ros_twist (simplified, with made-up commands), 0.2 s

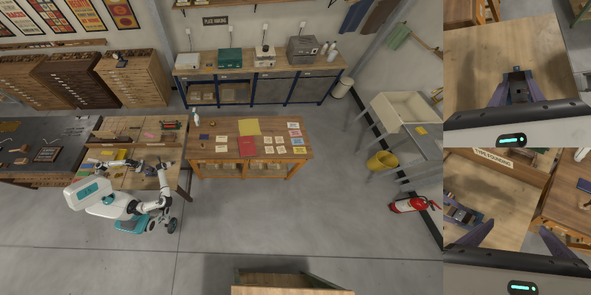R 508 -296 182, 47 22 -86, 42 -91 0, 128. L 447 -90 64, 8 -49 -87, -99 -17 0, 44. Base. Camera -9 -1036 1601, 48 14 -86, 18 -98 -6

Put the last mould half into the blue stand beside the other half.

right_twist: {linear: {x: 0.000, y: 0.000, z: 0.000}, angular: {x: 0.00, y: 0.00, z: 0.00}}
right_gripper: {position: 0.128}
left_twist: {linear: {x: 0.001, y: 0.000, z: -0.021}, angular: {x: 0.00, y: 0.00, z: 0.00}}
left_gripper: {position: 0.032}
cmd_vel: {linear: {x: 0.000, y: 0.000}, angular: {z: 0.00}}
